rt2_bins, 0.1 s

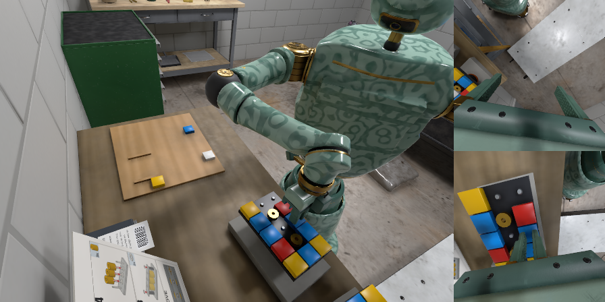R 494 -88 127, 0 0 -100, -85 52 0, 13. L 506 356 256, 0 0 -100, 0 100 0, 110. Base. Camera 882 -148 625, -70 -25 -67, -40 91 7

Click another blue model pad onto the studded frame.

0 127 121 138 128 128 128 225 128 128 128 128 128 128 0 128 128 128
